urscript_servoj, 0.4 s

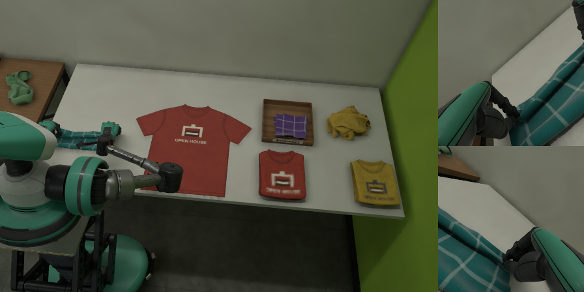R joints 51 51 -75 125 -1 -64 75, 486 -87 823, 34 6 -94, 92 17 35, 0, tips 15 45 123, 22 54 126, 3 48 125, -13 47 121, -28 49 109. L joints 32 63 -58 132 -4 -57 73, 461 149 824, 36 -6 -93, -92 15 -36, 0, tips 12 -42 123, 22 -48 125, 9 -54 127, -12 -47 121, -28 -49 109. Torso joints 230. Base. Camera -512 -664 2262, 57 4 -82, 10 -99 2
servoj([0.8833, 0.8986, -1.3059, 2.1852, -0.0220, -1.1138, 1.3167]) # right
rq_move(255) # right
set_thumb([0.015, 0.045, 0.123]) # right
set_index([0.022, 0.054, 0.126]) # right
set_middle([0.003, 0.048, 0.125]) # right
set_ring([-0.013, 0.047, 0.121]) # right
set_little([-0.028, 0.049, 0.109]) # right
servoj([0.5507, 1.0957, -1.0087, 2.3075, -0.0641, -0.9924, 1.2667]) # left
rq_move(255) # left
set_thumb([0.012, -0.042, 0.123]) # left
set_index([0.022, -0.048, 0.125]) # left
set_middle([0.009, -0.054, 0.127]) # left
set_ring([-0.012, -0.047, 0.121]) # left
set_little([-0.028, -0.049, 0.109]) # left
set_torso([0.230])
set_base([0.000, 0.000, 0.0000])

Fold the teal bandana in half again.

servoj([1.0191, 0.8442, -1.2850, 2.0995, 0.3733, -1.1957, 1.1424]) # right
set_thumb([0.020, 0.080, 0.102]) # right
set_index([0.019, 0.028, 0.114]) # right
set_middle([0.005, 0.036, 0.119]) # right
set_little([-0.028, 0.050, 0.109]) # right
servoj([0.7267, 1.0220, -1.0000, 2.2094, 0.3749, -1.1180, 1.0161]) # left
set_thumb([0.021, -0.078, 0.103]) # left
set_index([0.018, -0.027, 0.114]) # left
set_middle([0.004, -0.040, 0.119]) # left
set_little([-0.028, -0.050, 0.109]) # left
